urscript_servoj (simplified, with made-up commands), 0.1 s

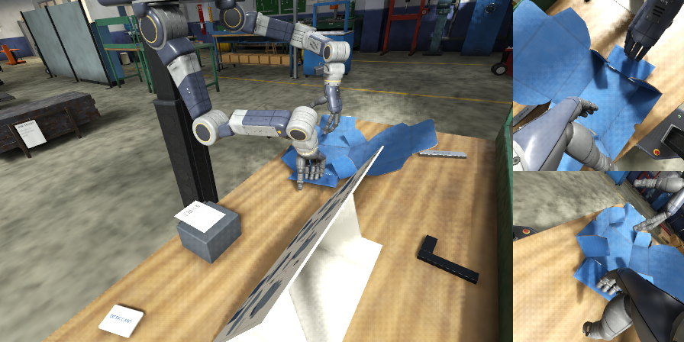R joints 9 26 -2 70 28 -96 -90, 479 -188 43, -1 -17 -99, 7 98 -17, 66, tips 15 7 125, 21 88 126, 4 87 125, -12 88 122, -27 89 109. L joints 25 72 -92 74 79 -81 30, 457 78 144, -61 13 -78, -72 33 62, 96, tips 15 13 123, 21 -106 124, 4 -107 126, -12 -107 122, -28 -105 102. Torso joints 676. Base. Camera 639 -867 521, -37 77 -53, 92 39 -8
right: servoj([0.1615, 0.4476, -0.0367, 1.2235, 0.4967, -1.6808, -1.5789])
right: rq_move(80)
right: set_thumb([0.015, 0.007, 0.125])
right: set_index([0.021, 0.088, 0.126])
right: set_middle([0.004, 0.087, 0.125])
right: set_ring([-0.012, 0.088, 0.122])
right: set_little([-0.027, 0.089, 0.109])
left: servoj([0.4299, 1.2487, -1.5986, 1.2959, 1.3713, -1.4217, 0.5296])
left: rq_move(0)
left: set_thumb([0.015, 0.013, 0.123])
left: set_index([0.021, -0.106, 0.124])
left: set_middle([0.004, -0.107, 0.126])
left: set_ring([-0.012, -0.107, 0.122])
left: set_little([-0.028, -0.105, 0.102])
set_torso([0.676])
set_base([0.000, 0.000, 0.0000])

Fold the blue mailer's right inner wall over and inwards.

right: set_thumb([0.015, 0.006, 0.125])
right: set_little([-0.027, 0.090, 0.109])
left: servoj([0.2672, 1.2789, -1.6121, 1.0995, 1.4149, -1.5307, 0.3998])
left: set_index([0.021, -0.105, 0.125])
left: set_ring([-0.012, -0.106, 0.122])
set_base([0.000, 0.000, 0.0004])
